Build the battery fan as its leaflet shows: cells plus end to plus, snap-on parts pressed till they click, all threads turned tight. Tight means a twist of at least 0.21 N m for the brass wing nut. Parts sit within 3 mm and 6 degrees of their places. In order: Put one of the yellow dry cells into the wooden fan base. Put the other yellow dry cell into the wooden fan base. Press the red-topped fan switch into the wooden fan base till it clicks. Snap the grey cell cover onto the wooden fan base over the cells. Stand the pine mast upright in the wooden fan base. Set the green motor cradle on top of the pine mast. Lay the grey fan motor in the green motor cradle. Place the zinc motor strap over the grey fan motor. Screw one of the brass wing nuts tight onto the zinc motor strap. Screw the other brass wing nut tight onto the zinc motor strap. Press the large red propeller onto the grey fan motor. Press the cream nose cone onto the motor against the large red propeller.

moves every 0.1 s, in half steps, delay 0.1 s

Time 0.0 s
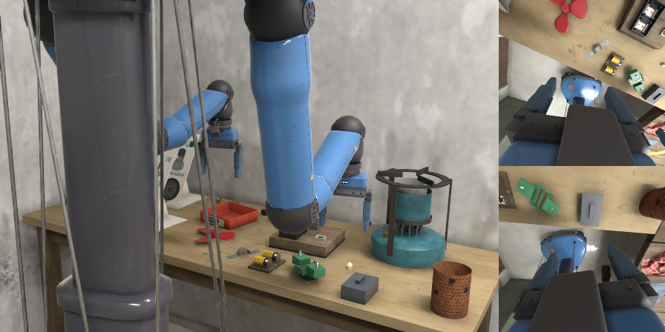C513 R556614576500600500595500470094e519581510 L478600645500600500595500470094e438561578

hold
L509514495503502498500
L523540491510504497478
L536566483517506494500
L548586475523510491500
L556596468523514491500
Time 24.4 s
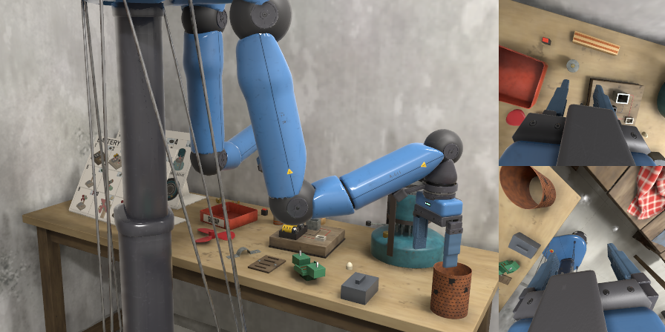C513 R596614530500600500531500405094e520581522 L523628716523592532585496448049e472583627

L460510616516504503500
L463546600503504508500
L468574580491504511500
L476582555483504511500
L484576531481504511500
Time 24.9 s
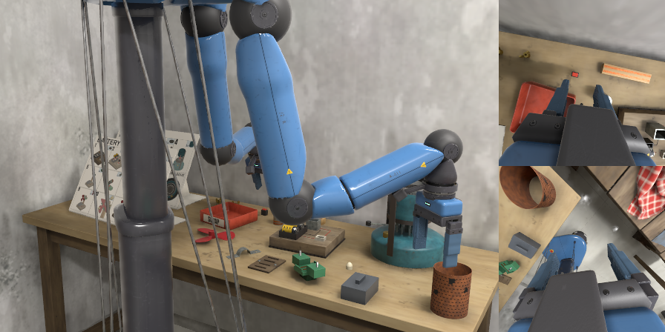C513 R596614530500600500531500405094e520581522 L514642741518594530583501444049e478579648

L489554515485502509500
L494530506490502505500
L498512500
hold
hold
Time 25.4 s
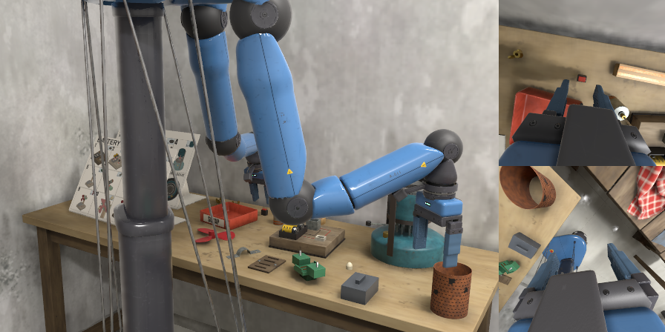C513 R596614530500600500531500405094e520581522 L512650743515597521582500443049e480576656

hold
L500502500
hold
hold
hold
L502516502
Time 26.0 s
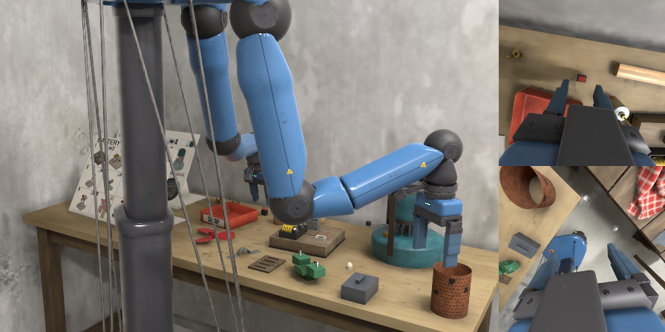C513 R596614530500600500531500405094e520581522 L512650743515597522582500443049e480576656

L504534506500502500500
L505536508
L505530508
L504524506
L502512504
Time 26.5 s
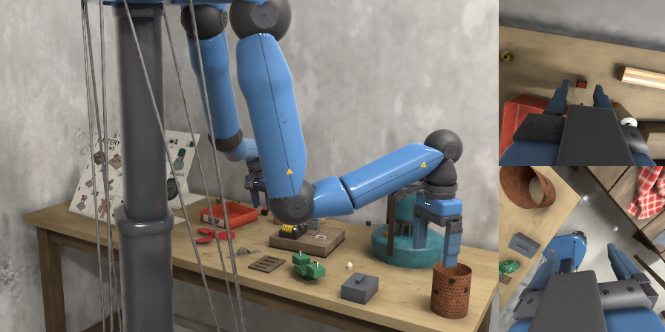C513 R596614530500600500531500405094e520581522 L514658745515597521581500442049e482573661

L500504500
hold
hold
L500500500500500500460
L500500500500500500460
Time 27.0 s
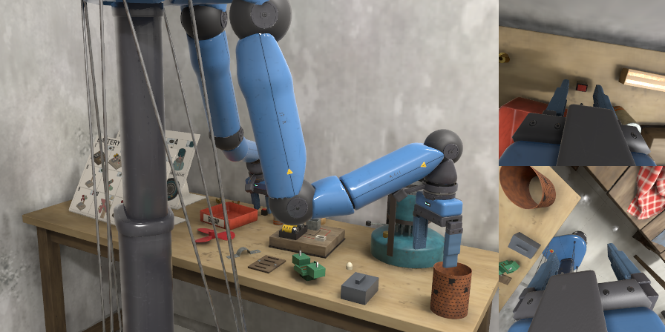C513 R596614530500600500531500405094e520581522 L514659745515597521581500442049e482573662

L500500500500500500460
L500500500500500500462
hold
hold
hold
hold
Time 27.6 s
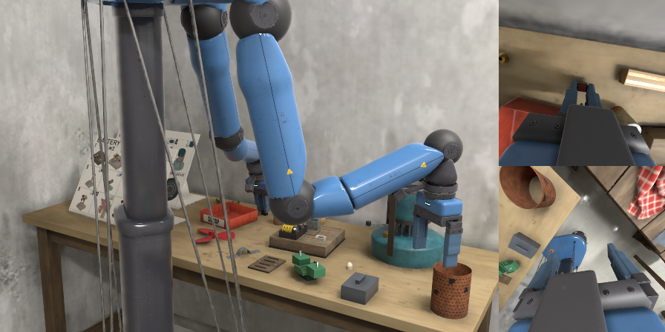C513 R596614530500600500531500405094e520581522 L514660745515597521581500442020e483573662

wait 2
L500472498
L504446496504500498500
L523432490517494493500
L542424479531490486500
L557420460538488479500
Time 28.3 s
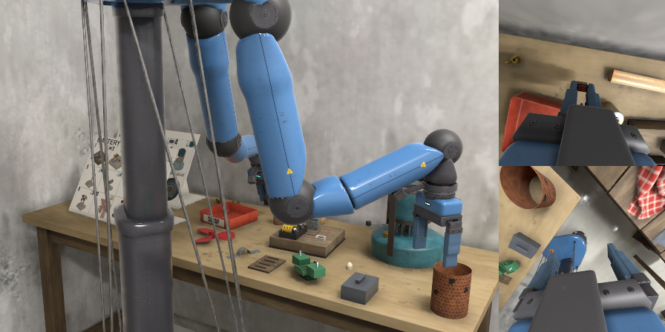C513 R596614530500600500531500405094e520581522 L519645743519592534584503446020e480578649

L568418447536490474500
L570422437532494474500
L573428431524498474500
L574442421514502475500
L572458411505504478500
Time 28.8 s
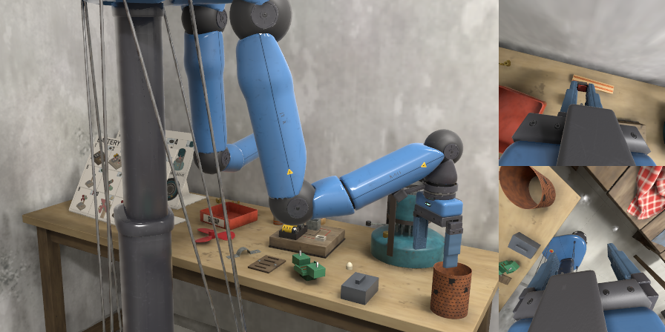C513 R596614530500600500531500405094e520581522 L538625725536574556587496450020e472583625

L569478400497506484500
L565498394487508491500
L556516390480508501500
L544530385475508508500
L528542382471504516500
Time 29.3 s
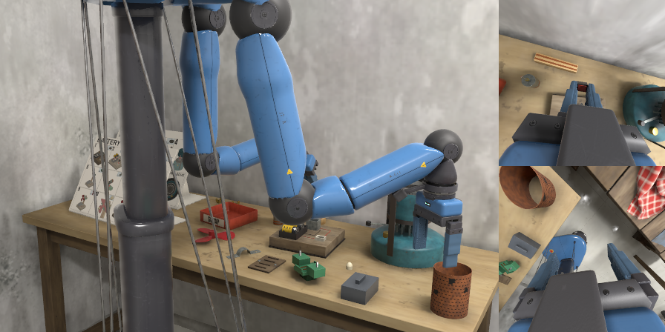C513 R596614530500600500531500405094e520581522 L554625695542579545583486447020e466583620

L516548381470502522500
L506546380472498528500
L496544385474496532500
L490542405480496531500
L491538429488496525500
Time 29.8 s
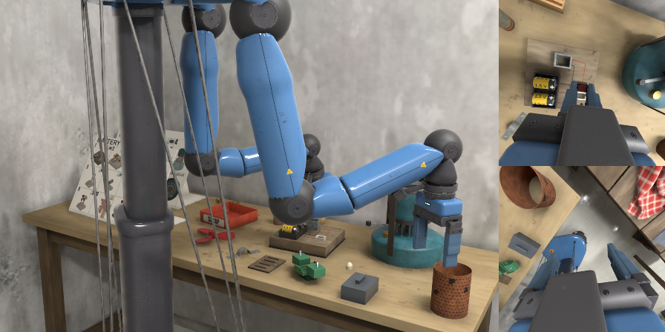C513 R596614530500600500531500405094e520581522 L555637665519595526587496451020e469583623

L493532461493496514500
L497524488
L498514498
hold
hold
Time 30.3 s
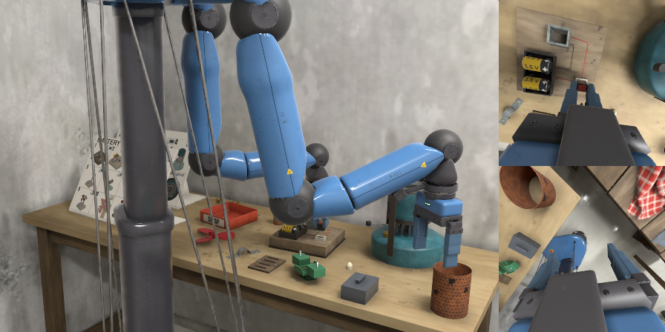C513 R596614530500600500531500405094e520581522 L554643660513597523588500453020e470583623

hold
hold
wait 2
L500508498502500500500
L500518498
L500520498
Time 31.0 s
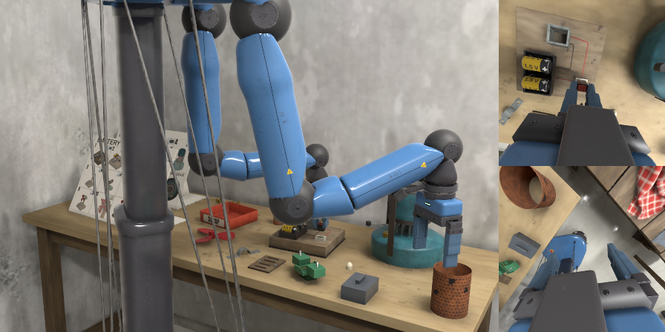C513 R596614530500600500531500405094e520581522 L554644659513596524588500453020e470583623

L500520498
L500518500
L498514500
L498514500
L498520500
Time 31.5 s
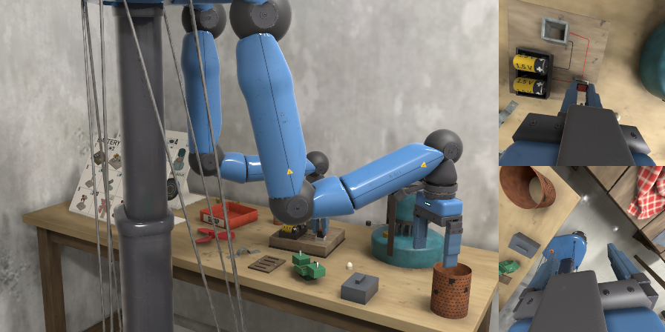C513 R596614530500600500531500405094e520581522 L554648659513596524588500453020e470583623

L500526500
L500530500
L500534498
L504530498498502502500
L504528498
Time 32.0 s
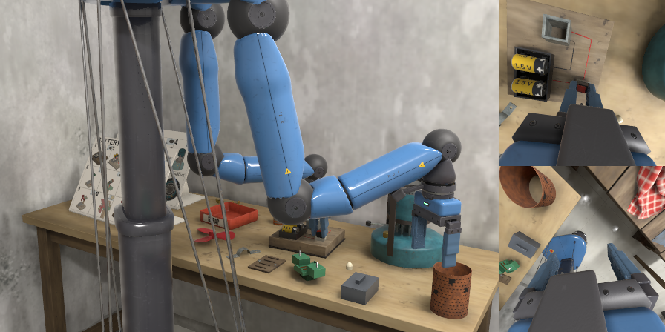C513 R595614530500600500531500405094e520581522 L553651660513596525588500453023e470583623

hold
hold
hold
L500512500
L500504500500500500500
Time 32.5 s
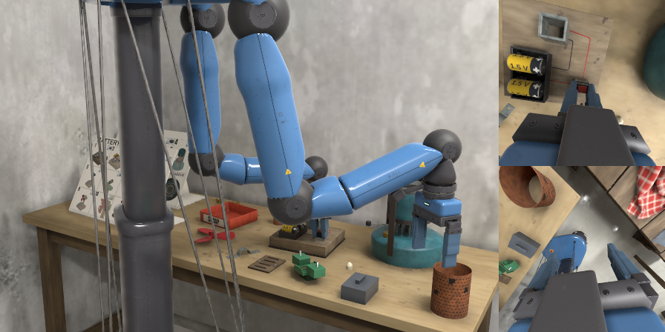C513 R595614530500600500531500405094e520581522 L554652659513596525588500453020e471583623

L500500500
L502496500
L502494500
hold
L500498500
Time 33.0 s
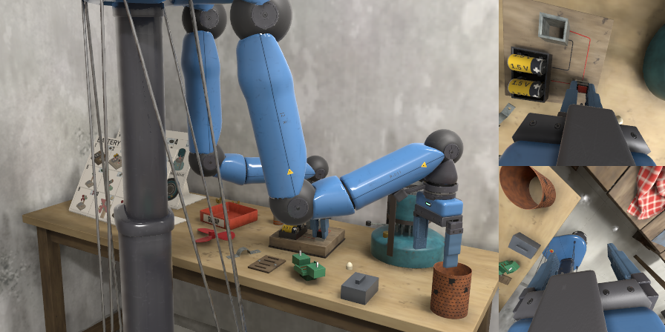C513 R596614530500600500531500405094e520581522 L554651659513596525588500453020e470583623

L500502500
hold
hold
hold
L500478498
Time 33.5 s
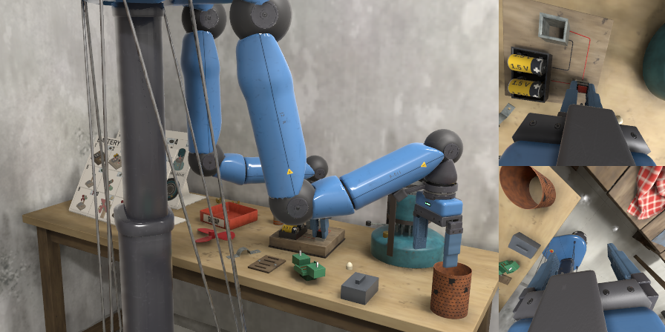C513 R596614530500600500531500405094e520581522 L554651659513596525588500453020e470583623

L500460498498500502500
L500462500
L500472500
L500486500
hold
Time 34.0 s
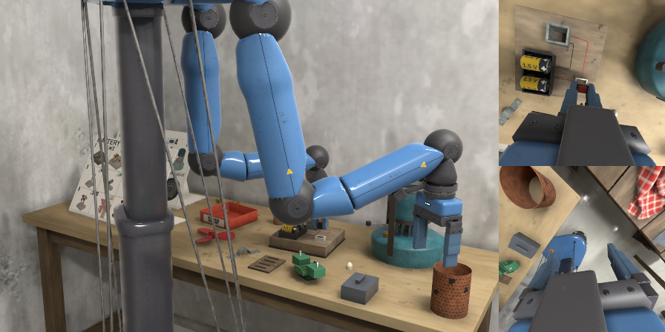C513 R596614530500600500531500405094e520581522 L554643659512596524588500453020e470583623

hold
hold
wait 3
L498498498512502495500
L496500496521504489500
L496512496515502491500
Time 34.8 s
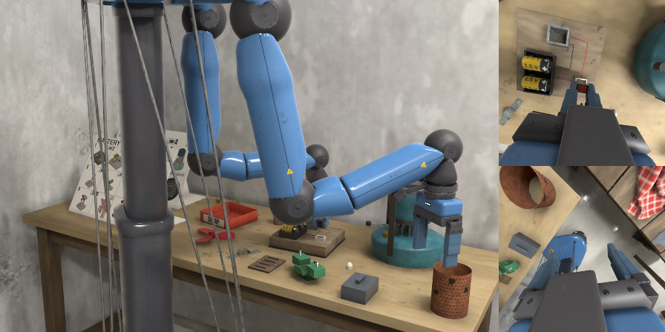C513 R596614530500600500531500405094e520581522 L554643659515594529588501452020e466583622

L498522498
L500528500
L500528500
L500522500
L500512500
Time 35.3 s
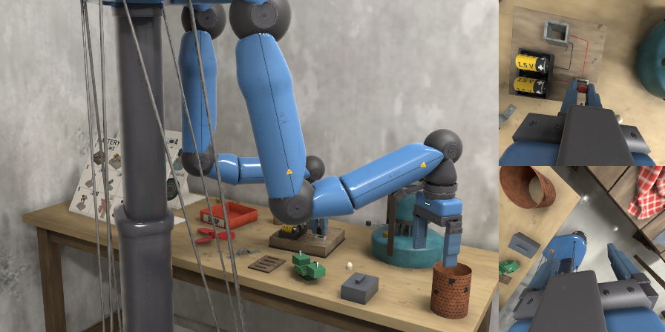C513 R596614530500600500531500405094e520581522 L554649659518593533587501451020e466583622

L500508500
L498506500
L498508500
hold
hold
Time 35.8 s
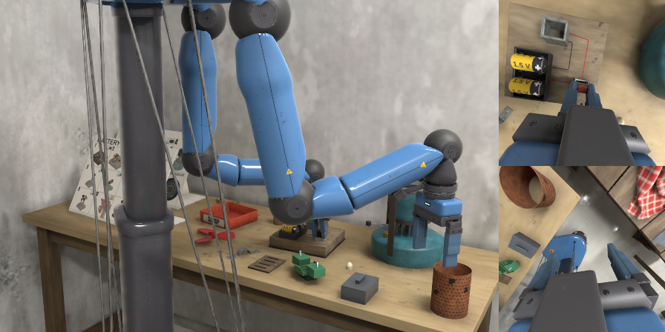C513 R595614530500600500531500405094e520581522 L554650659518592534587501451020e466583622

L498490500
L498474500
L500470500
L498478500
L500488500
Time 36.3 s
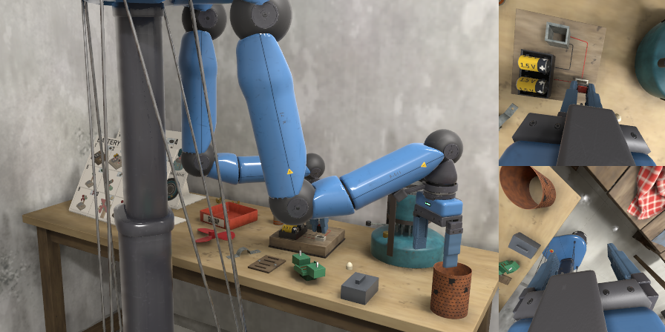C513 R596614530500600500531500405094e520581522 L554645659518593533587500451020e465583622

L500496500
hold
hold
hold
hold
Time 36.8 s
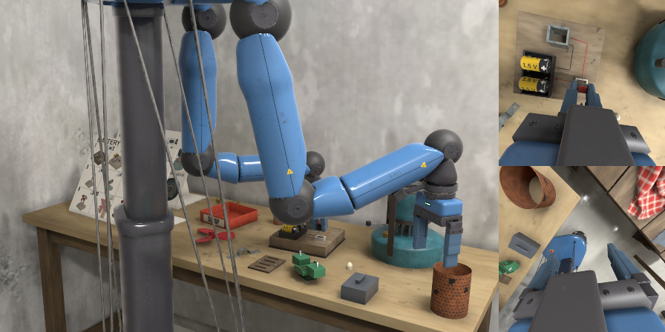C513 R596614530500600500531500405094e520581522 L554645659518593533587501451020e465583622

hold
L500508498
L500516498
L500518500
L500518500
L500514500
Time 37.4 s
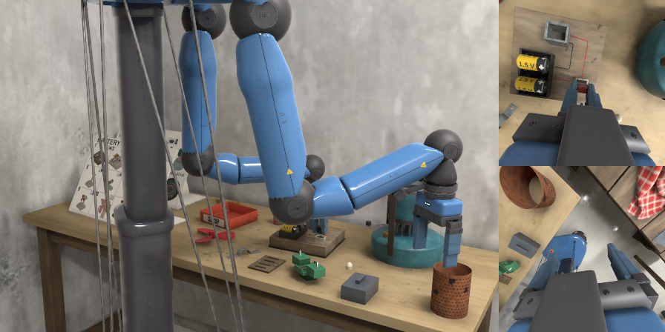C513 R596614530500600500531500405094e520581522 L554648658518593533587501451020e466583622

L500510500
L500508500
L500508500
hold
L500506500500500500500
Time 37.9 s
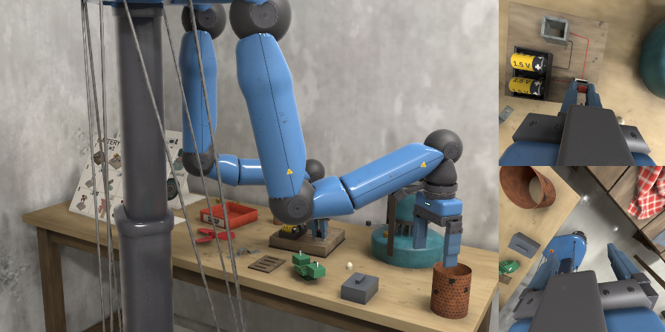C513 R596614530500600500531500405094e520581522 L554651658518592534587501451020e466583622

hold
hold
L500488500
L500472500
L500470500
